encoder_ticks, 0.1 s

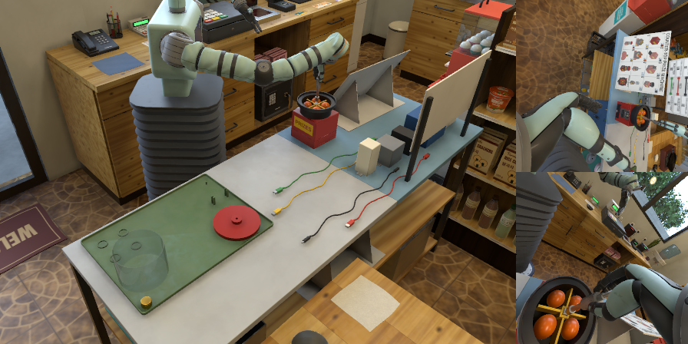R joints 75 25 -34 49 130 -116 -34, 563 -77 283, 2 3 -100, -27 96 2, 14, tips 13 25 104, 20 52 105, 5 52 105. L joints -38 71 50 138 132 -68 136, 300 301 374, 36 -93 -8, -39 -23 89, 81, tips 13 10 103, 18 -89 104, 3 -90 105. Torso joints 343. Base. Camera 342 -1691 1063, -1 79 -62, 100 2 1
2896,2333,1665,2602,3530,728,1657,14,13,25,104,20,52,105,5,52,105,1615,2855,2615,3614,3554,1279,3596,81,13,10,103,18,-89,104,3,-90,105,343,0,0,2048

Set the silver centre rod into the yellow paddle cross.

2893,2330,1666,2599,3525,732,1651,0,14,31,103,20,49,104,5,48,103,1615,2854,2615,3614,3554,1279,3596,81,13,10,103,18,-89,104,3,-89,105,343,0,0,2048
